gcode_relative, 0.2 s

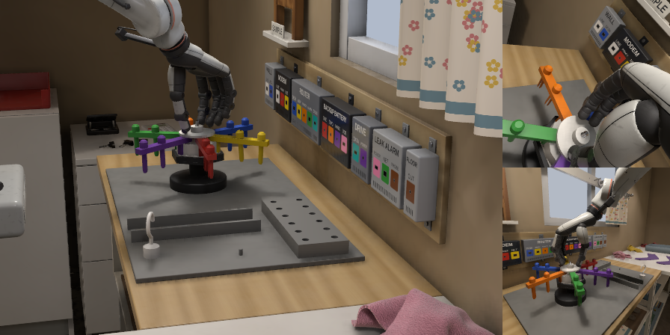R 565 39 162, 3 5 -100, 76 64 5, 44, tips 21 34 177, 30 99 178, 5 99 178, -17 100 173, -39 102 155. Base. Camera 243 -1760 583, 23 93 -28, 97 -24 0

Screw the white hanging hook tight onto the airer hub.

G91 G1 X-0.3 Y-0.7 Z2.4 A0.0 B0.0 C0.0 S43.9
